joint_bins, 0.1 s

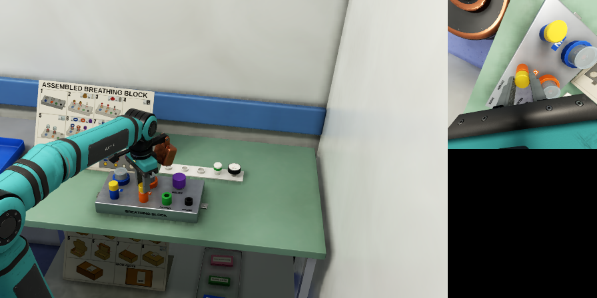R joints 32 -14 119 0 75 28, 435 -237 906, 0 0 -100, 87 50 0, 28. Base. Camera -713 -251 1845, 80 -17 -57, -16 -98 5

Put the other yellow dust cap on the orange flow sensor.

128 128 128 128 128 128 56 128 128 128
